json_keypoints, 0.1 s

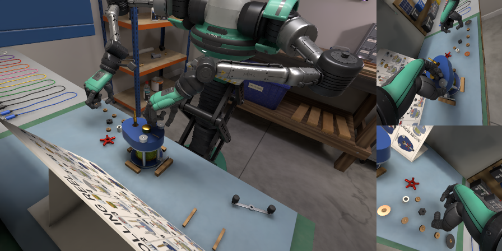R 492 -234 93, 1 0 -100, 100 -1 1, 19, tips 17 24 106, 17 71 107, 7 43 74, -10 40 66, -21 39 59. L 476 50 157, 1 -2 -100, -56 83 -2, 27, tips 15 -26 125, 24 -68 126, 6 -68 125, -10 -40 66, -21 -39 60. Base. Camera 857 358 525, -70 -38 -60, -56 82 12
{"right": {"points": [491.3, -233.6, 213.1, 473.0, -233.9, 93.0, 511.5, -234.1, 93.3], "thumb": [17.1, 23.6, 106.3], "index": [17.0, 70.8, 107.4], "middle": [6.7, 43.5, 74.0], "ring": [-9.8, 40.2, 66.2], "little": [-21.0, 39.1, 59.4]}, "left": {"points": [474.9, 51.5, 277.2, 463.2, 69.1, 156.8, 489.2, 30.2, 157.7], "thumb": [15.3, -25.9, 124.6], "index": [23.6, -67.8, 125.7], "middle": [6.1, -67.6, 125.3], "ring": [-9.7, -40.4, 65.8], "little": [-21.5, -39.4, 59.6]}, "base": [0.0, 0.0, 0.000]}

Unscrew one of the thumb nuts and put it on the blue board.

{"right": {"points": [491.4, -233.6, 213.2, 473.1, -233.9, 93.1, 511.5, -234.2, 93.4], "thumb": [17.1, 24.2, 107.0], "index": [17.0, 70.5, 107.8], "middle": [6.7, 43.5, 74.1], "ring": [-9.8, 39.9, 65.9], "little": [-21.0, 38.7, 59.7]}, "left": {"points": [475.7, 51.7, 276.4, 463.2, 69.1, 156.0, 489.0, 30.3, 156.8], "thumb": [15.5, -25.3, 124.6], "index": [23.6, -67.7, 125.7], "middle": [6.2, -67.5, 125.3], "ring": [-9.8, -39.9, 65.1], "little": [-20.5, -39.0, 59.3]}, "base": [0.0, 0.1, 0.000]}
